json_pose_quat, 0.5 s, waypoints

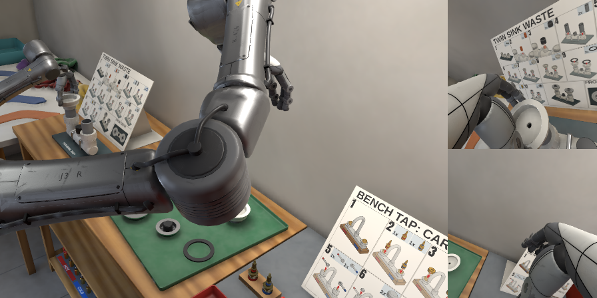R 668 -140 489, 0 0 -100, 100 0 0, 104, tips 9 -10 133, 25 112 135, 7 113 135, -11 113 131. L 404 747 186, 1 1 -100, -60 -80 -1, 80, tips 11 -2 134, 26 -98 135, 8 -99 135, -11 -47 60. Base. Camera 239 -785 843, 42 75 -51, 88 -46 5
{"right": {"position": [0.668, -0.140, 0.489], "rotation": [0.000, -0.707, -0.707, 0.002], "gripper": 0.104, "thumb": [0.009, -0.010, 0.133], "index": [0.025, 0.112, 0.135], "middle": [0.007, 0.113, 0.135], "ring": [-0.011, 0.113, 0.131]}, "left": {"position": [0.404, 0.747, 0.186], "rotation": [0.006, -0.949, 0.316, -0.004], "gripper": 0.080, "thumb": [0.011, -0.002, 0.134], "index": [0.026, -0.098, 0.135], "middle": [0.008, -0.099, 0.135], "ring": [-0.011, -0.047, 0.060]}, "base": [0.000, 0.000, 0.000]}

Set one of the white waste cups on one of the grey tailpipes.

{"right": {"position": [0.667, -0.140, 0.489], "rotation": [0.000, -0.707, -0.707, 0.001]}, "left": {"position": [0.405, 0.747, 0.177], "gripper": 0.065, "thumb": [0.010, -0.011, 0.134], "index": [0.026, -0.093, 0.136], "middle": [0.007, -0.095, 0.135], "ring": [-0.011, -0.046, 0.060]}}
